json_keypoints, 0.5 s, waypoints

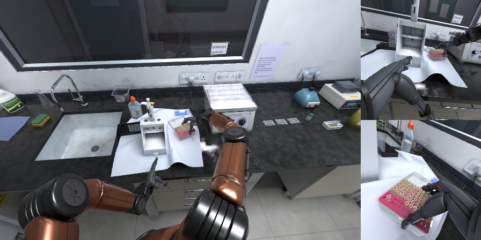R 449 -618 49, 18 38 -91, 93 -36 4, 81, tips 13 -10 103, 18 85 105, 3 89 105, -10 89 102. L 324 -295 81, -34 -78 -53, -92 40 0, 81, tips -3 23 95, 23 -124 78, 3 -129 86, -14 -117 87. Camera 33 -62 813, 46 -54 -70, -76 -65 0
{"right": {"points": [426.8, -662.7, 158.1, 401.6, -599.6, 47.1, 495.6, -635.4, 51.1], "thumb": [13.2, -10.0, 103.4], "index": [18.2, 85.0, 105.5], "middle": [3.4, 89.4, 104.8], "ring": [-10.1, 89.1, 101.9]}, "left": {"points": [365.6, -202.1, 144.5, 278.4, -274.9, 81.0, 370.5, -315.4, 80.7], "thumb": [-2.9, 22.8, 94.8], "index": [23.0, -123.6, 77.7], "middle": [3.2, -128.5, 85.8], "ring": [-14.1, -116.9, 86.5]}}

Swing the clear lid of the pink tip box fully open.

{"right": {"points": [396.0, -669.4, 154.6, 375.0, -608.3, 44.0, 458.7, -640.1, 46.8], "thumb": [9.8, 2.5, 106.4], "index": [16.9, 81.9, 105.6], "middle": [4.0, 80.3, 105.8], "ring": [-10.1, 83.1, 103.9]}, "left": {"points": [365.7, -202.5, 144.3, 278.5, -275.3, 80.8, 370.6, -315.8, 80.4], "thumb": [-3.0, 23.4, 94.5], "index": [22.9, -123.0, 77.5], "middle": [3.2, -127.9, 86.6], "ring": [-14.0, -116.7, 87.4]}}
